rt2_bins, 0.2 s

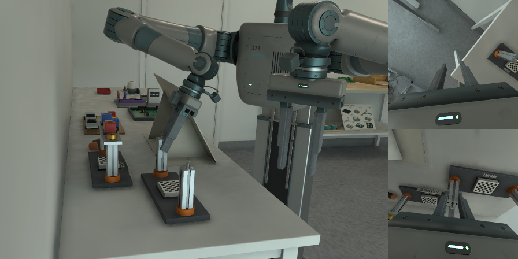R 557 -119 109, 34 -26 -90, 60 80 -1, 29. L 721 336 201, -1 0 -100, 9 -100 0, 44. Base. Camera 1401 563 427, -80 -55 -24, -57 82 5

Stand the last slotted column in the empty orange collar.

0 128 128 128 128 128 128 217 128 128 128 128 128 128 167 128 128 128
